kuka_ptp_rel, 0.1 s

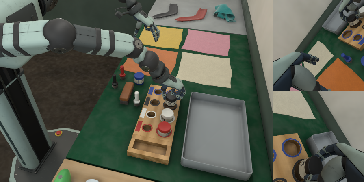R joints 101 -12 39 48 29 -11 -30, 661 51 73, 0 0 -100, 94 34 0, 38, tips 13 12 105, 20 63 105, 5 63 105, -8 36 47. L joints 150 -3 -25 122 -24 7 -11, 493 287 180, 0 0 -100, -100 0 0, 81, tips 13 11 103, 20 -89 104, 5 -89 105, -9 -34 56. Torso joints 738. Base. Camera 717 -619 681, -21 72 -66, 96 28 -1

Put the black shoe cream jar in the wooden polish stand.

R: PTP_REL {A1 -0.22, A2 -0.02, A3 -0.09, A4 -0.12, A5 -0.11, A6 0.09, A7 -0.02}
R: GRIP(23.3)
